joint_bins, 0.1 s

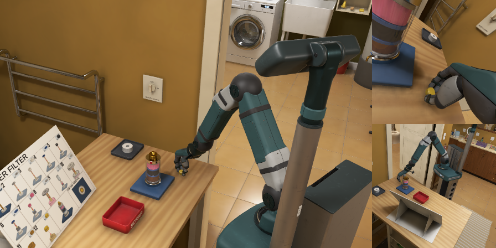R joints 9 33 121 -11 0, 575 -69 15, 0 0 -100, 99 -16 0, 16, tips 15 31 124, 21 63 125, 4 62 124. Torso joints 638. Base. Camera -398 858 1020, 62 -60 -50, -67 -74 5

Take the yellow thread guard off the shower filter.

128 128 128 128 128 62 128 127 128 128 130 128 128 130 128 128 128 128 128
